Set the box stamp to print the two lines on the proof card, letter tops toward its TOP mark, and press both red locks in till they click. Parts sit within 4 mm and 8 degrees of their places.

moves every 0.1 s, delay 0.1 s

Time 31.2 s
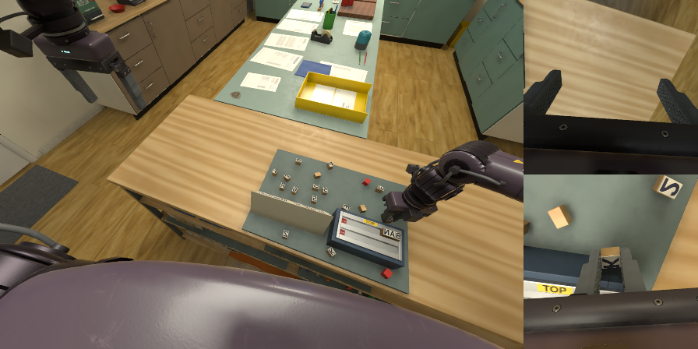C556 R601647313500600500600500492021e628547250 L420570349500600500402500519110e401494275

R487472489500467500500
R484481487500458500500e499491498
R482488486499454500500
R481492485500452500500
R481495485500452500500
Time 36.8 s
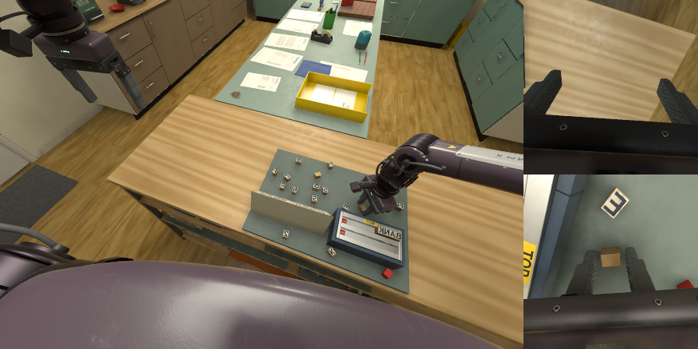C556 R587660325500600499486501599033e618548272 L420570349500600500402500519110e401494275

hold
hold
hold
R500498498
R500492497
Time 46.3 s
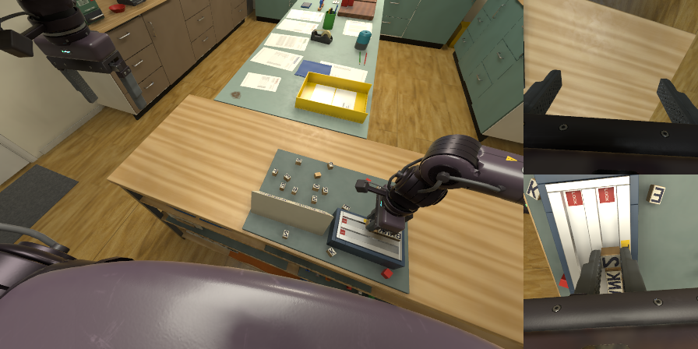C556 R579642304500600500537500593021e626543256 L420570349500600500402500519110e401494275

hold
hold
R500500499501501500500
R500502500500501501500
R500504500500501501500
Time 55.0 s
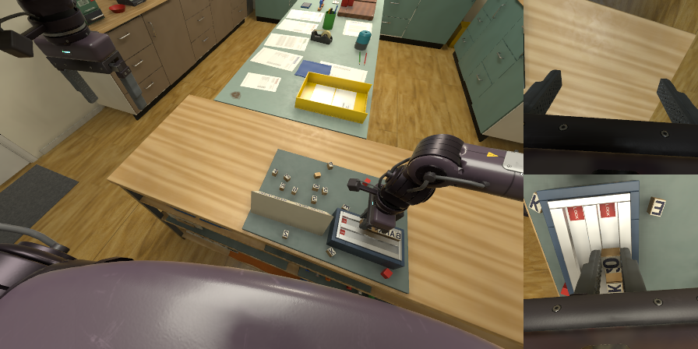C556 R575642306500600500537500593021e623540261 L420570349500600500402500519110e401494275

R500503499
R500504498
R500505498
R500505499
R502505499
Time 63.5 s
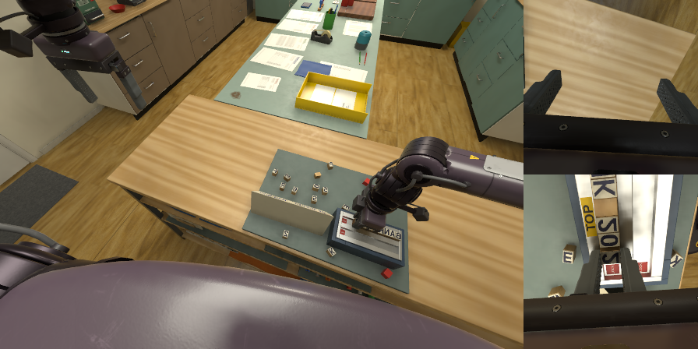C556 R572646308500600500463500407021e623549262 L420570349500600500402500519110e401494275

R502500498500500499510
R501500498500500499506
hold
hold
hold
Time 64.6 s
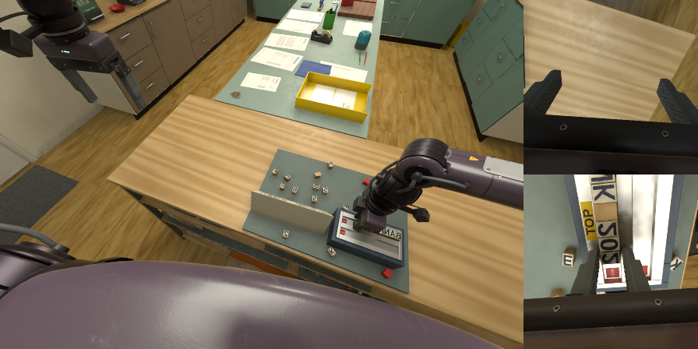C556 R572645307501600500463500407027e623548262 L420570349500600500402500519110e401494275

R494481512500497500506
R489492526500494500500e486492525
R483506538500491500500e478497537
R480514545500490500500e471503542
R479517547500490500500e467507541
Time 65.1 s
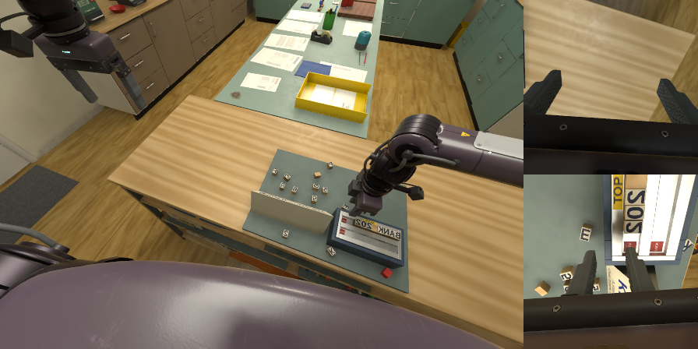C556 R567641321500600500474500403033e614546277 L420570349500600500402500519110e401494276

R480519545500490500500e466509537
R482519539501490500500e465511532
R488516526501493500500e475508522
R494512513501497500500
R498507504501499500500
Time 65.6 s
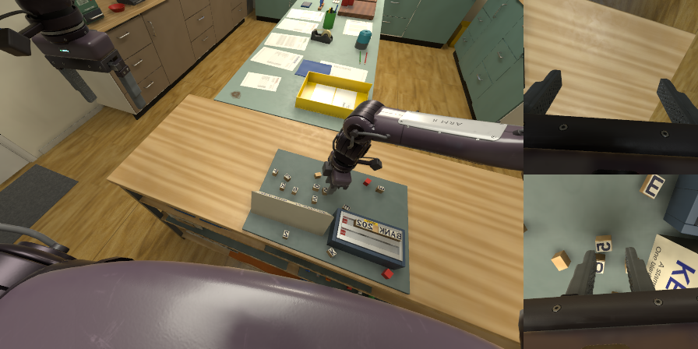C556 R558651341501600499490499400033e600550290 L420570349500600500402500519110e401494274

hold
hold
hold
hold
hold
R502505500500502501500
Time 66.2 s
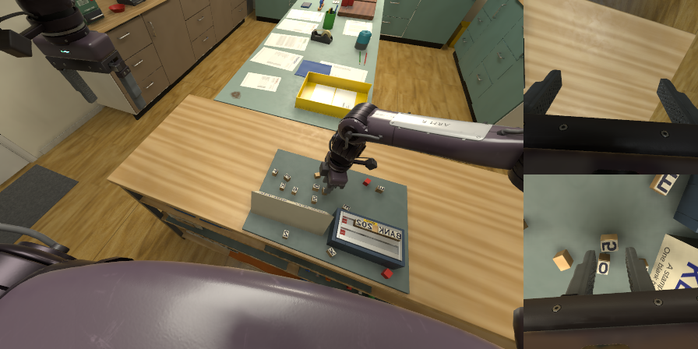C556 R557652342501600500491500400033e600550291 L420570349500600500402500519110e401494275

R502510500500503501500
R502513499
R501512499
R500510499
R500507499
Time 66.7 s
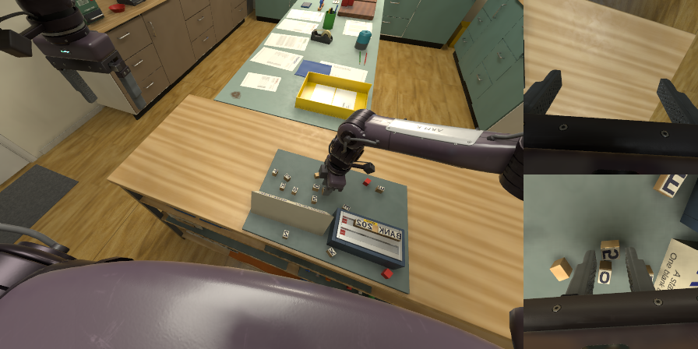C556 R558658343500600500488500401033e599554291 L420570349500600500402500519110e401494275

hold
hold
R500499499500501500479
hold
hold
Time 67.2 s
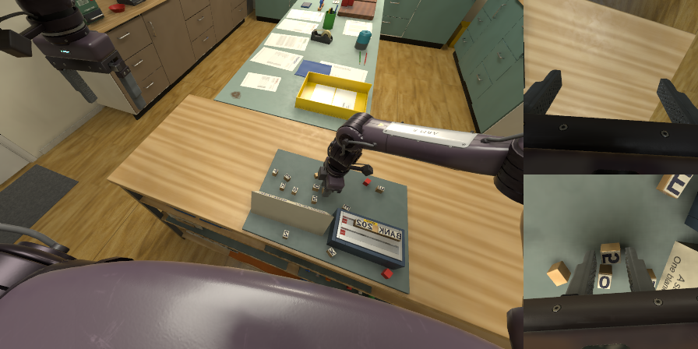C556 R558659343500600500487500401033e598554292 L420570349500600500402500519110e401494275

hold
hold
hold
R501498498
R501493497
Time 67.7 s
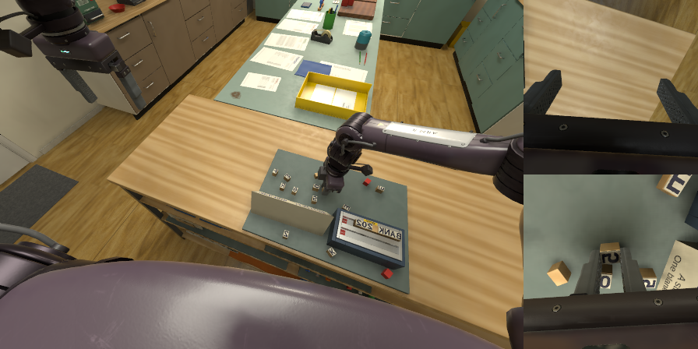C556 R558659343500600500487500401021e599554291 L420570349500600500402500519110e401494275

R502486495
R505476485500503500500
R510469473500506500500
R512468463500508501500
R514470458500509501500e528487471
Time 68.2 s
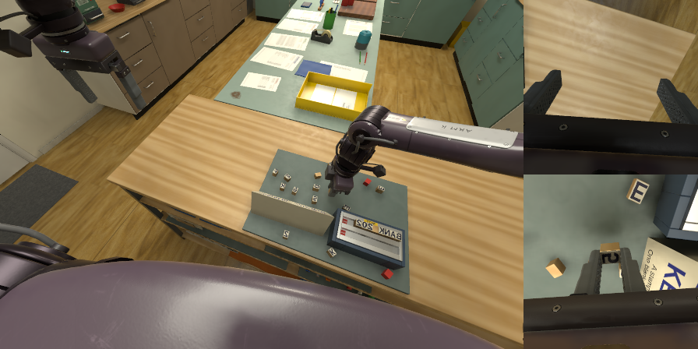C556 R561646332500600501480500402021e609548283 L420570349500600500402500519110e401494275

R515476454499509500500e527488469
R515484453499509500500e524493468
R512492460499508500500
R510498469499507500500
R505506483
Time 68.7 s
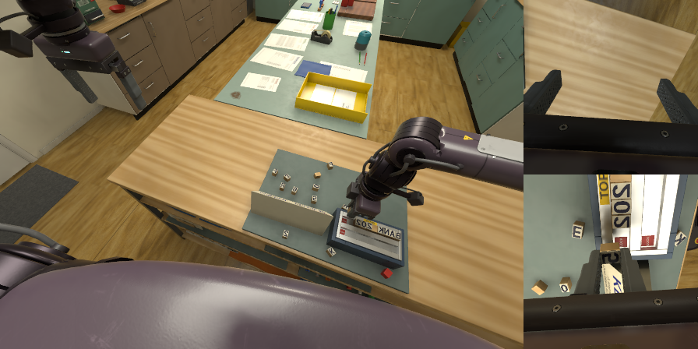C556 R568639311499600500464500407021e621545266 L420570349500600500402500519110e401494276

R502511493
R500508498
hold
hold
hold
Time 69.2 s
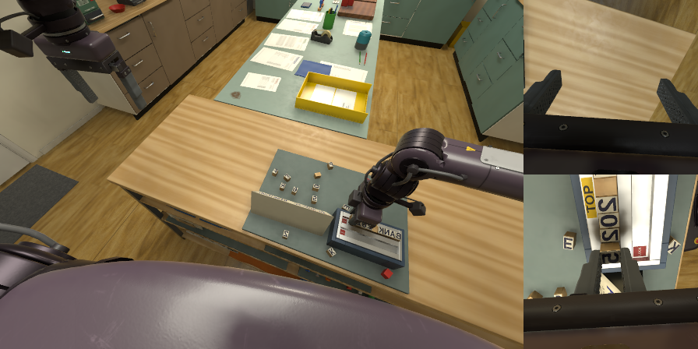C556 R568642309499600500464499407021e622547266 L420570349500600500402500519110e401494275

hold
R501500499
R500502499
R499504499501501499500
R499505499
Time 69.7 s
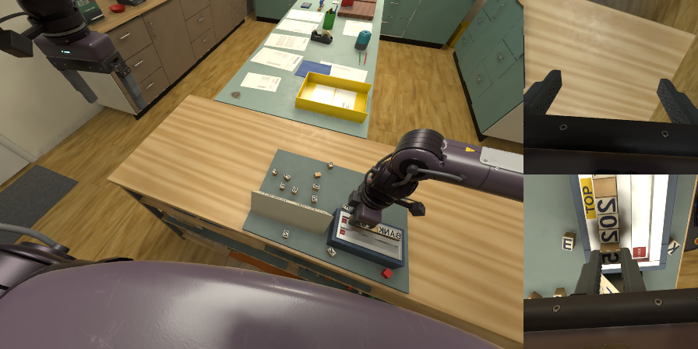C556 R568643309500600500463500407021e621547266 L420570349500600500402500519110e401494275

R499505498500500500500
R500505498
R501505499
R502505498
R503503498
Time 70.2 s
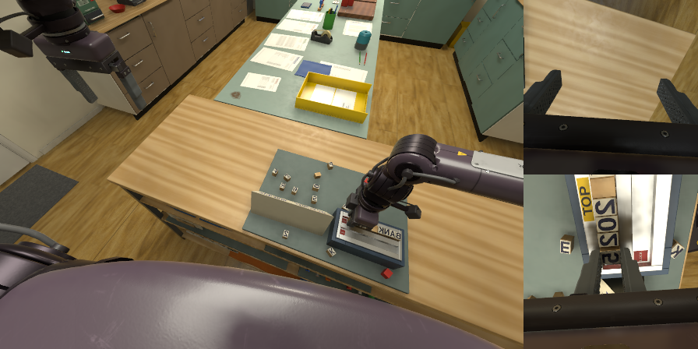C556 R568646309500600500463500407021e621549266 L420570349500600500402500519110e401494275

R503502498
R502501498500500500510
R501500498500500500506
hold
hold
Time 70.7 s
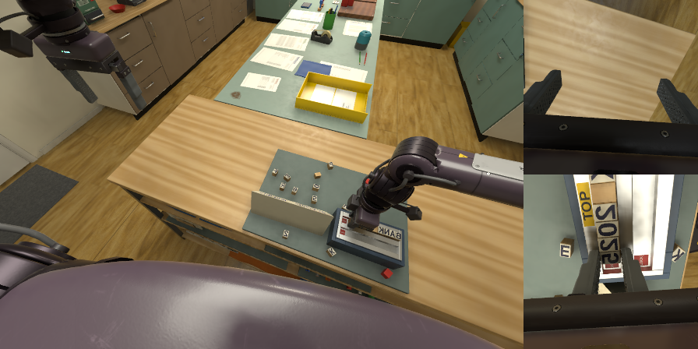C556 R569647309500600500463500407031e622549266 L420570349500600500402500519110e401494275

hold
hold
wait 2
R500491499
R500483499
R499477497500497500500
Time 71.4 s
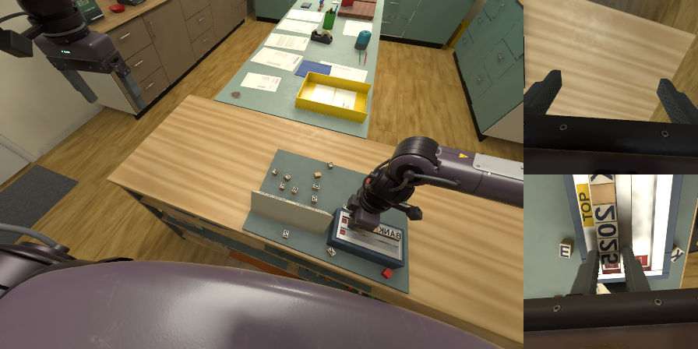C556 R569644308500600500463500407027e622548265 L420570349500600500402500519110e401494275

R497476494500491499513e499484500
R492484486500478497500e495480506
R487495478499465495500e492481512
R484502474499457495500e488488516
R482504472501452494500e488494517
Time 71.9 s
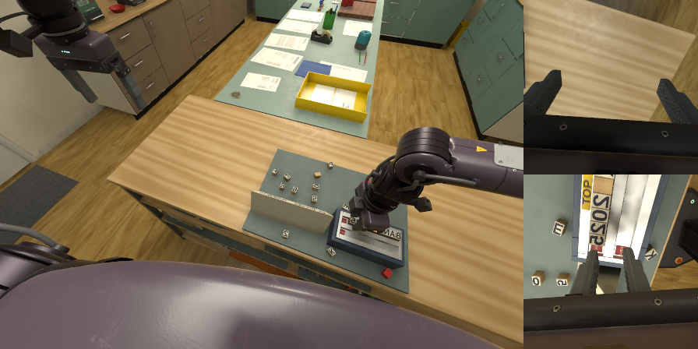C556 R565636302505600501503501400040e619539268 L420570349500600500402500519110e401494275

R482507472502451494500e490499517
R482509472502452495500e488502518
R482512473503454496500e489505517
R483513476504458497500e490513515
R488512483503470498500e495516509
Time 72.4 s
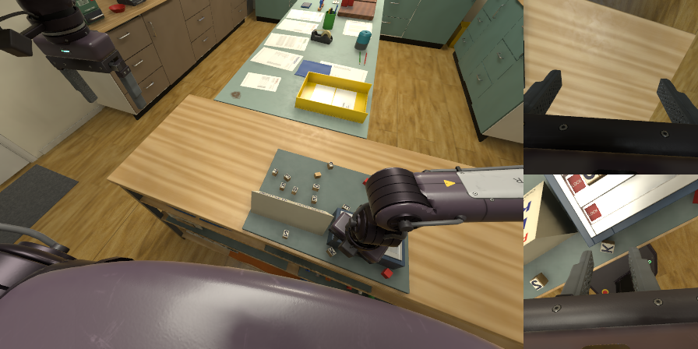C556 R554642287509599513581500442040e613542278 L420570349500600500402500519110e401494275

R494511490502483499500e498512504
R497506495501493500500
hold
R500500499
hold
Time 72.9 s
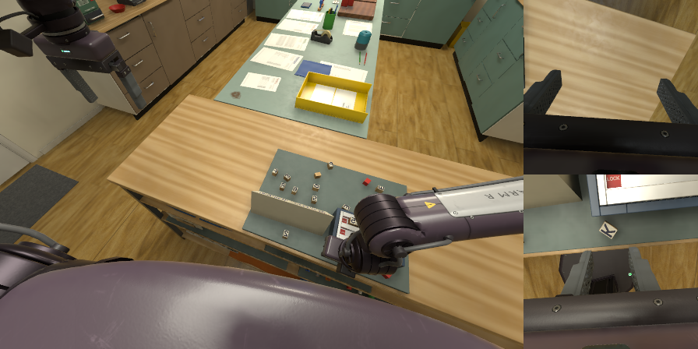C556 R551645284507598517593500462040e612545280 L420570349500600500402500519110e401494275

hold
R500498500499505501500
R499496501497511502493
R498494502495521503500
R496493503493529505500
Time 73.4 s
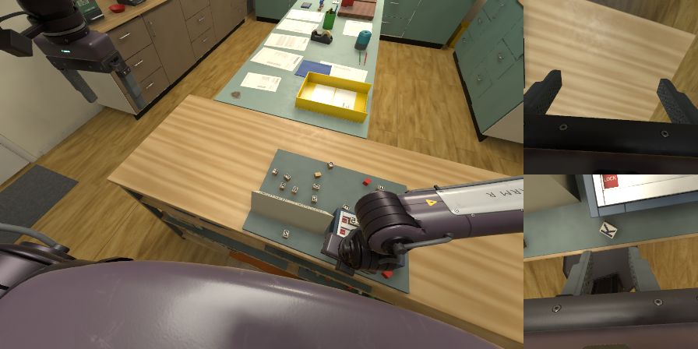C556 R551644284507599513587500451040e612544279 L420570349500600500402500519110e401494275

R495495504493533506500
R495498504494532506500
R497502503496523505500
R498505501498512503500e503502497
R500504499499505501500
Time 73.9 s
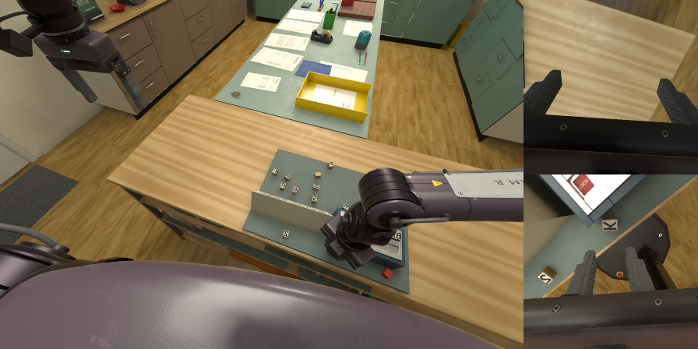C556 R549643287501600501553500415033e615545276 L420570349500600500402500519110e401494275

R500501499
hold
hold
R506503502
R511506504501499501500
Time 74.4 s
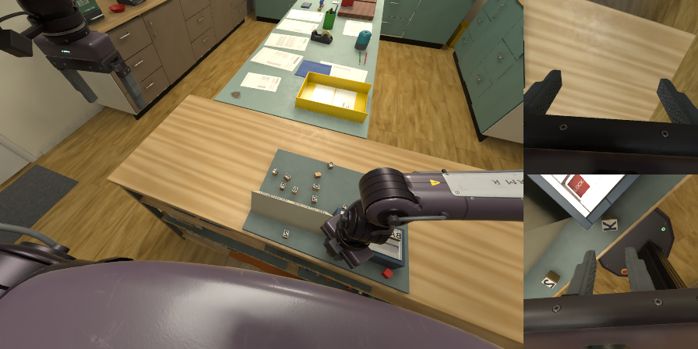C556 R550645287500600500549500413033e616546276 L420570349500600500402500519110e401494275

R509506503
R504507500500500500500
R501513499
R499519500
R499521499
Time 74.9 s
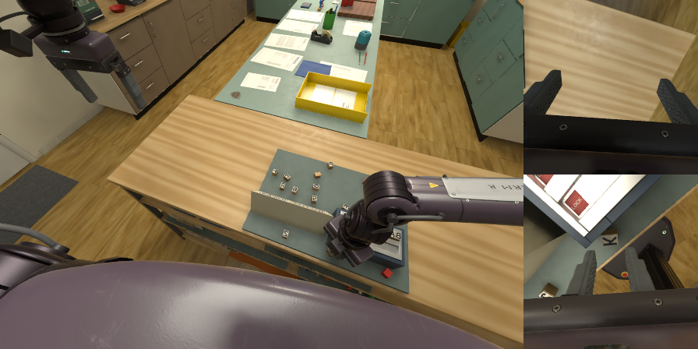C556 R552652288500600500549500413033e616550275 L420570349500600500402500519110e401494275

R500519499
R501515499
R501511498501500500479
R500506498
hold
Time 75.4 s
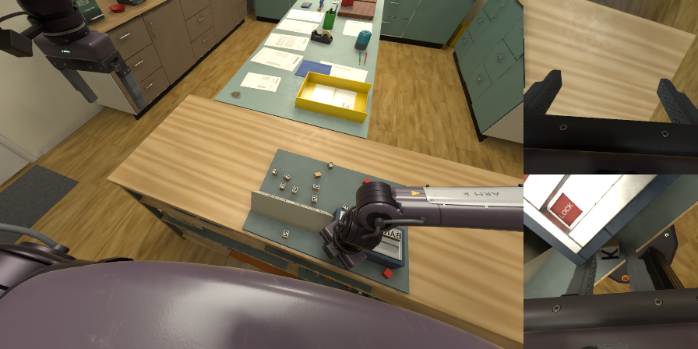C556 R552659288500600500549500413032e615554276 L420570349500600500402500519110e401494275

hold
hold
hold
R501498499
R501492499
R500482499e501487500
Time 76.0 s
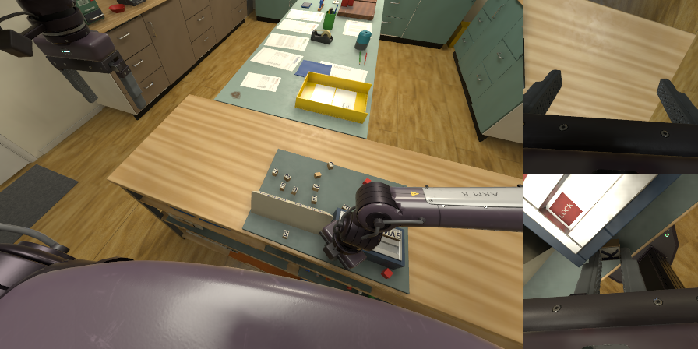C556 R552659288500600500549500413021e616553275 L420570349500600500402500519110e401494275

R501468499500498500500
R504459499499495500500
R511465499499486500500
R519478498500474500500
R527487499500462500500
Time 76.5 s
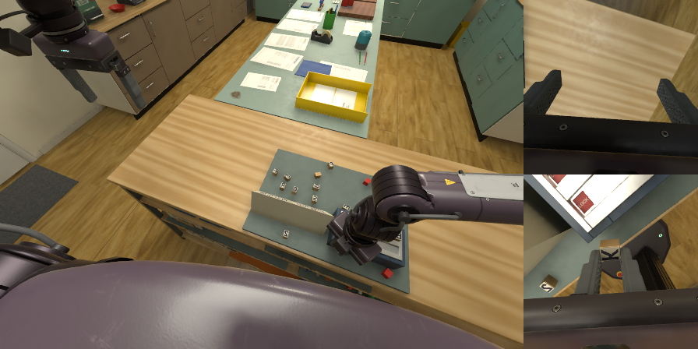C556 R555642288500600500563500422021e621543267 L420570349500600500402500519110e402494275

R532492499500454500500e517493465
R535495499500451500500
R535496498501450500500
R534497498501450500500
R533498498501451499500
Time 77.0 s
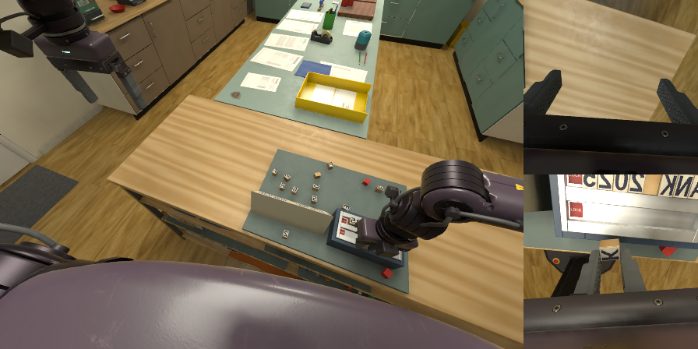C556 R573639288499600500600501500021e629544245 L420570349500600500402500519110e401494275

R533500499500452499500
R532502499500452500500
R532503499500452500500
R531505499501454499500
R523506499500465499500
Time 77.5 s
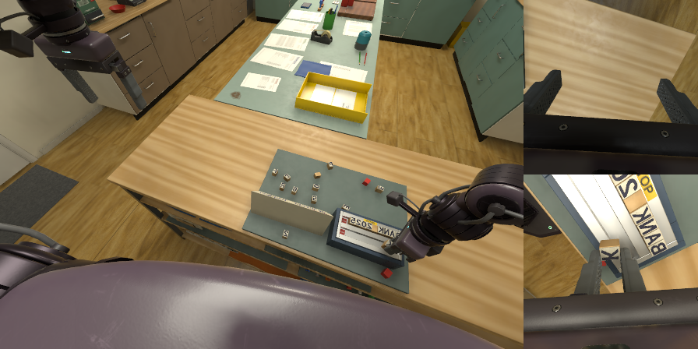C556 R589639288499600500568501573021e631548231 L420570349500600500402500519110e401494276

R514507498500479500500
R506505499500490500500
hold
hold
hold
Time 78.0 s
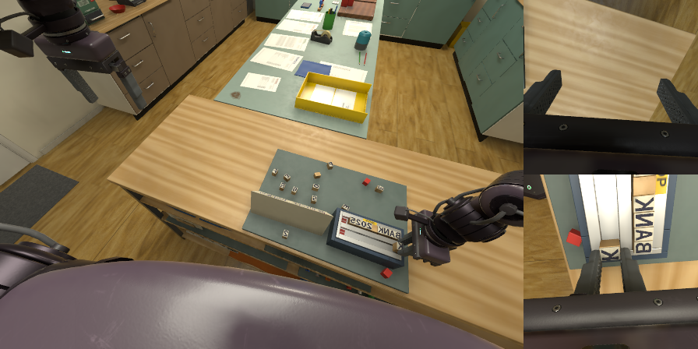C556 R596642288499600500537500593021e630550227 L420570349500600500402500519110e401494276

hold
hold
R500500499
R500501500501499500500
R500503500
R499504499
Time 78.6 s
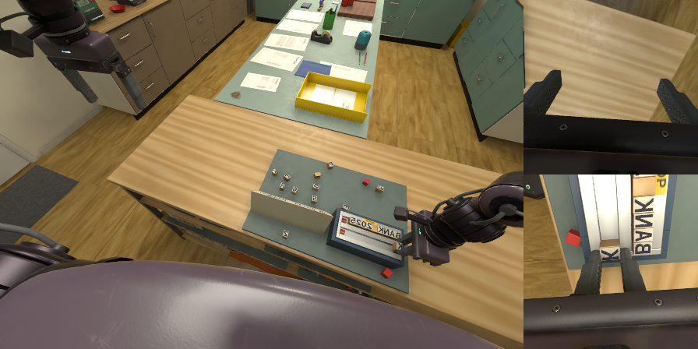C556 R596643288500600500536500593021e631550227 L420570349500600500402500519110e401494276

R499505499
R500505499
R501505499
R502504498
R502503498
